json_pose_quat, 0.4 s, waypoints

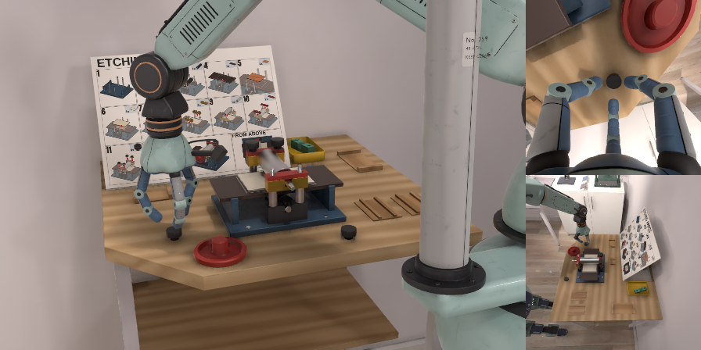R 380 447 48, -1 0 -100, -61 79 0, 38, tips 0 -27 146, 23 13 147, -23 14 147. Base. Camera -558 561 482, 89 -27 -36, -30 -95 -2
{"arm": {"position": [0.380, 0.447, 0.048], "rotation": [0.003, 0.322, -0.947, 0.001], "gripper": 0.038, "thumb": [0.000, -0.027, 0.146], "index": [0.023, 0.013, 0.147], "middle": [-0.023, 0.014, 0.147]}, "base": [0.000, 0.000, 0.000]}

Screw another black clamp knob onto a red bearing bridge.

{"arm": {"position": [0.378, 0.447, 0.019], "rotation": [-0.001, 0.320, -0.947, 0.001], "gripper": 0.037}}
